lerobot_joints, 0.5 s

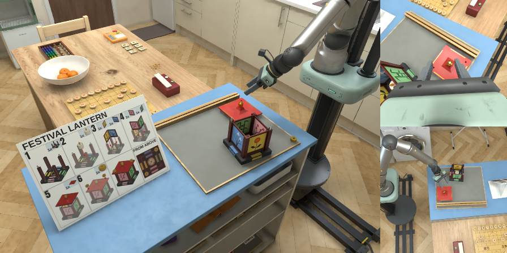R joints -39 30 -33 115 -47 27 105, 575 -26 162, 40 -51 -76, -80 -60 -1, 54. Torso joints 575. Base. Camera 1400 706 858, -44 -62 -65, -82 58 1
{"j1.pos": -38.6, "j2.pos": 30.1, "j3.pos": -33.4, "j4.pos": 115.4, "j5.pos": -47.4, "j6.pos": 27.4, "j7.pos": 105.3, "grip.pos": 50, "t1.pos": 575.2, "forward.pos": 0.0, "left.pos": 0.0, "turn_left.pos": 0.0}

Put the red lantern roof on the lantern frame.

{"j1.pos": -40.7, "j2.pos": 42.0, "j3.pos": -35.3, "j4.pos": 112.5, "j5.pos": -42.6, "j6.pos": 30.1, "j7.pos": 117.5, "grip.pos": 50, "t1.pos": 575.3, "forward.pos": -0.1, "left.pos": 0.0, "turn_left.pos": 0.0}
